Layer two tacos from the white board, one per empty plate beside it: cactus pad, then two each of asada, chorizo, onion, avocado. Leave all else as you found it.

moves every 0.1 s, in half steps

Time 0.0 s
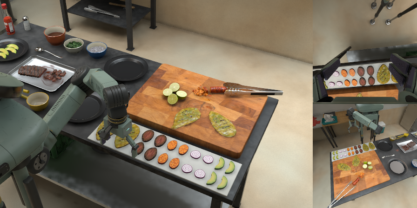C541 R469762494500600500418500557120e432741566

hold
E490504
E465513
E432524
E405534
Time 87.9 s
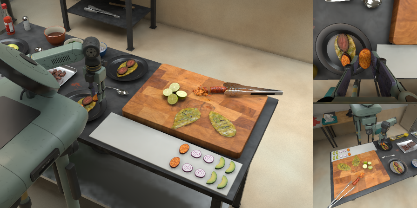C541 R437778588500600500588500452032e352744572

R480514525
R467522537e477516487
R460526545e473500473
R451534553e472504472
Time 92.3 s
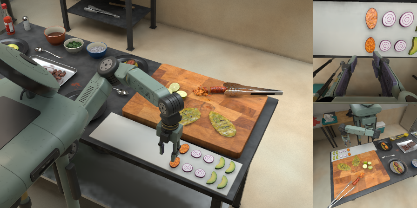C541 R514783508499600500588501452042e457737577

R526500475
hold
R503500503
hold
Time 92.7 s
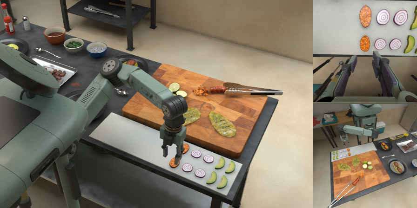C541 R517783505500600500588500452042e461736574

R500502503
R504512511
R510522519500502500500
R514534527500504500500
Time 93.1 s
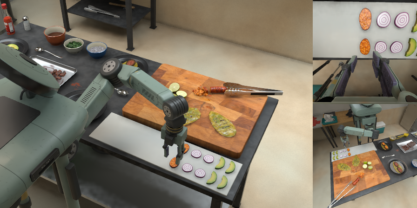C541 R518785507500600500588500452042e460738575

R514544527500504500500
R511548522
R507548514500502500500
R502538507e502524510
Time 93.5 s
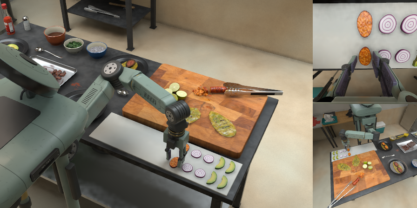C541 R521796512500600500587500450042e460743578

R499528502
R500514500
hold
R500504500
hold
R500504500500500500490
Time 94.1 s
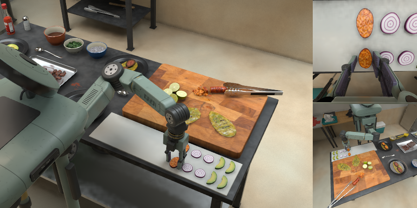C541 R521798512500600500587500450042e460745579

hold
hold
R500504500500500500495
hold
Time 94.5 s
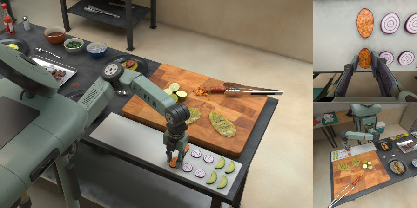C541 R520798512500600500587500450033e460745579

hold
hold
hold
R500482500
R499458502
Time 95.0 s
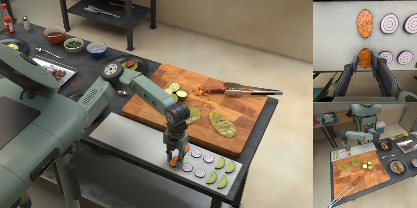C541 R521797512500600500587500450033e460744579

R498426509
R496408520
R489410545
R481424570e454484522
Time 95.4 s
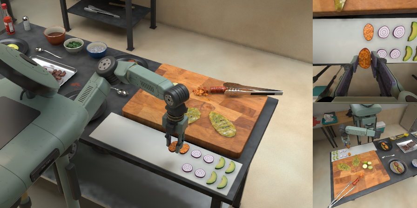C541 R519778519500600500587500450033e456737578

R474450595500498500500e442500536
R472474607e435512542
R470490612e432518542
R469498614502498501500e434522539
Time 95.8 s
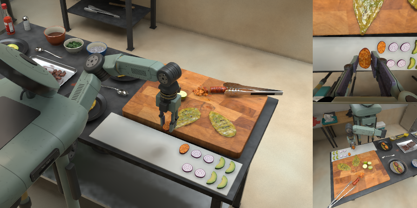C541 R513773541501600500587499451033e442739586

R469500614
R470502612
R471502611e434504518
R470500612502498501500e431492511
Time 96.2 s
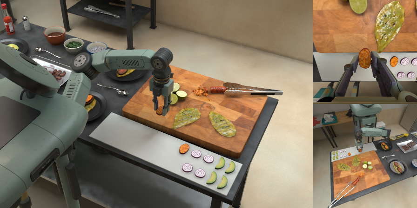C541 R507773562500600500587500451033e428743593

R470498612e438496509
R469500614
R469502614500498500500
R469500614e458502504
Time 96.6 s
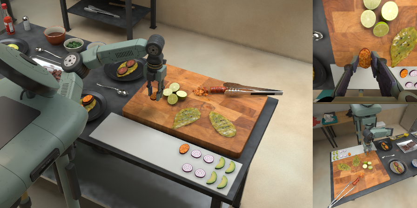C541 R500773588500600499588499453033e417744595

R469500614e461486497
R471500611
R471500611503498500500
R472500614
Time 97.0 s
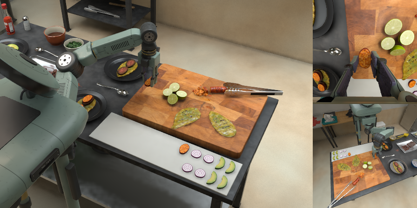C541 R493773612500600499589500454033e411743595

R471502611
R470504612502498501500
R470508612
R473510609
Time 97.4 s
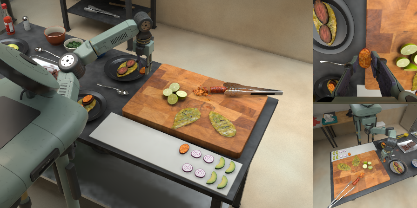C541 R487774636500600499589500454033e413745595

R472514607
R475518603503498500500
R480518587
R486514564
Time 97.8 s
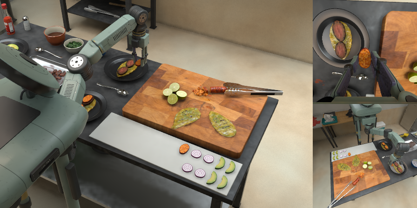C541 R481777655500600499589500455033e421747595

R493506533
R501502511
hold
hold
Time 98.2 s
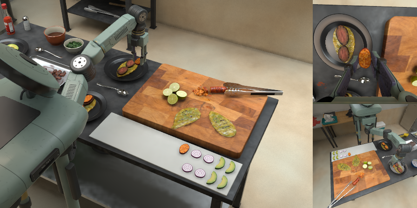C541 R481778658500600500589500455033e424747595

R500500500
hold
R493502502
R479508506
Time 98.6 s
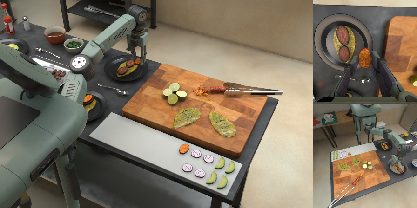C541 R480778658500600500589500455033e424747595

R463518511
R446526515
R435532519
R428538521
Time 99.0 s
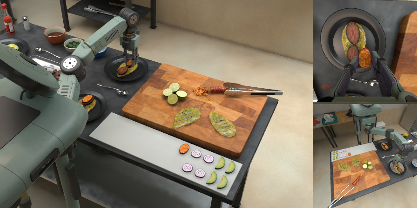C541 R470783661500600500589500455033e413750597

R434542518
R449548515
R470544509
R487536503
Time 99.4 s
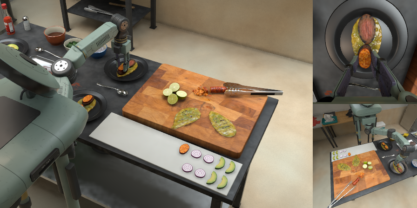C541 R459792664500600500589500455033e403754598

R497524500
R500510500
hold
hold
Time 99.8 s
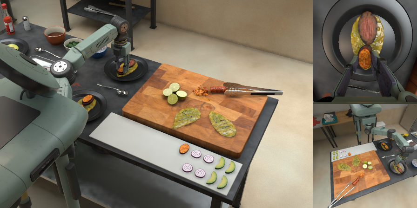C541 R459795664500600500589500455033e401756598

R500500500500500500509
hold
hold
hold
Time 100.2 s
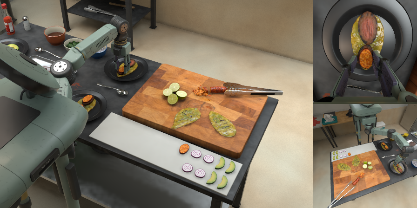C541 R459795664500600500589500455043e401756598

R500490500
R500472500
R504444495
R509422486
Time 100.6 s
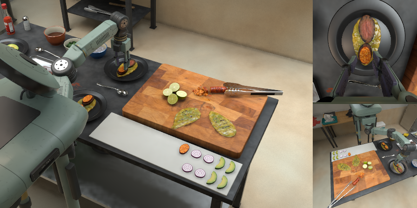C541 R459789664500600500589500455043e403753598

R517416467
R528428440
R539446418
R545470407
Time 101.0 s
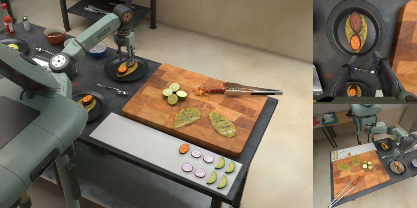C541 R466773651500600501589501455043e403745595

R548488400
R548498400498498499500
R550500398e494502501
R548500400
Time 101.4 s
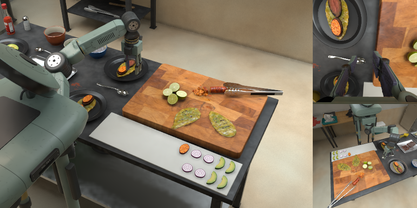C541 R476772630500600501590500456043e399744594

R550502398497500500500
R550502398
R551500400
R551500400
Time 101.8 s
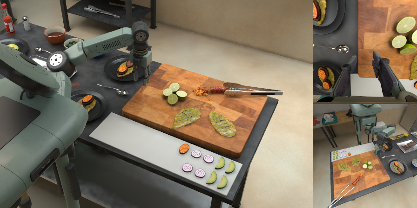C541 R485773611500600501590501456043e402742594

R550500401
R550502398498498499500
R550502398
R550500398
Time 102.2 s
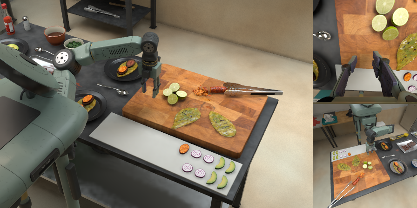C541 R497773587500600501590500457043e409738592

R551500397497500500500e556486492
R548500400e559490491
R550502398
R550500401
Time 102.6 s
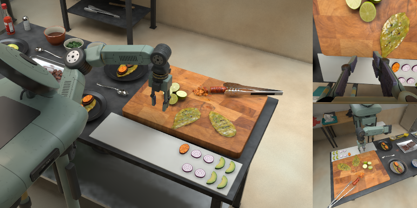C541 R507773566500600500590500457043e422735590

R550502401e572498484
R547506402e581514486
R547514402498498499500e578512481
R548520400
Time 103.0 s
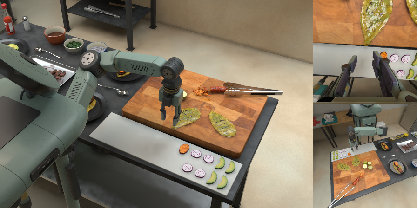C541 R517775545500600500591500458043e438735586

R549526403e575502468
R546532406e582524472
R539534421e573532477
R531530437e555522478
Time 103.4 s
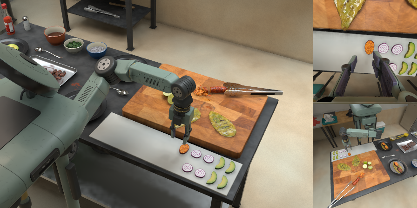C541 R526781527500600500591501458043e454739580

R519520461
R508508484
R503502497
hold
hold
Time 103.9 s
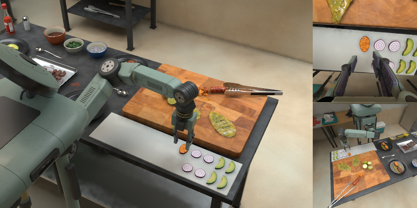C541 R528783523500600500591500458043e458740578

R496514499500502500500
R493528499500506500500
R491542498500508500500
R491548498500508500500
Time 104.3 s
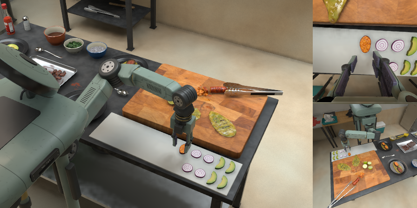C541 R527788523500600500589500455043e458742579

R496550505500510500500
R504550514500510500500
R512532523500510500500
R519514531500508500500
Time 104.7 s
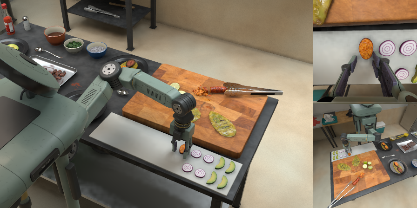C541 R527798526500600500586500449043e457747582

R520502529500506500500
R514500521500504500500
R507502511
R502504504
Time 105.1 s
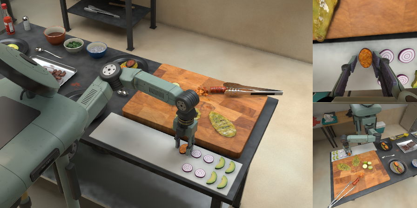C541 R530798530500600500584500446043e457748582

R502504501
hold
hold
R500504500500500500490
hold
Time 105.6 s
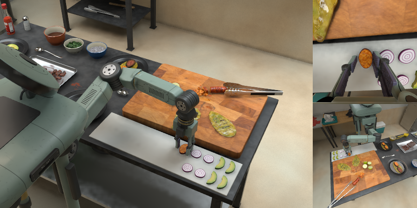C541 R530798530500600500584500446042e457748582

hold
hold
hold
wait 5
R501484498
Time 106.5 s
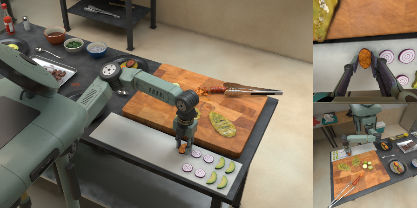C541 R530798530500600500584500446033e457748582

R502462501
R498430506
R494414513e491468492
R488410537500498500500e476470501
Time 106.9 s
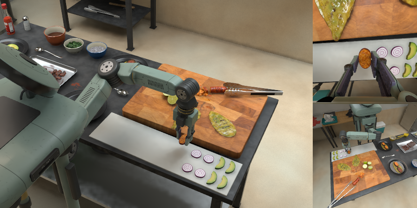C541 R530783532500600500584500446033e456743581

R479422560e464474509
R471446582500498500500e451486522
R468468596500498500500e445500530
R465488606502496501500
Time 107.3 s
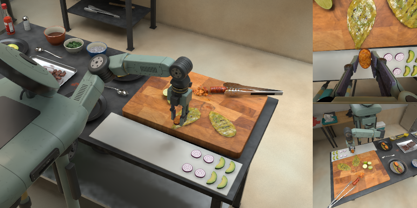C541 R525773547501600500585499447033e447740585

R464496607
R465500603502498501500
R464500605500498500500
R465502603500498500500
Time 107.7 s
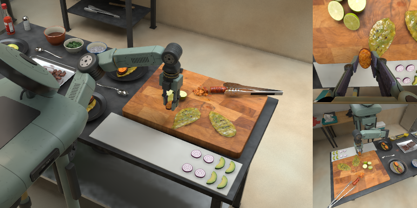C541 R516773572500600499586499449033e434742591

R465500603
R464500605502498501500
R464500605502496501500
R464502605e464498506
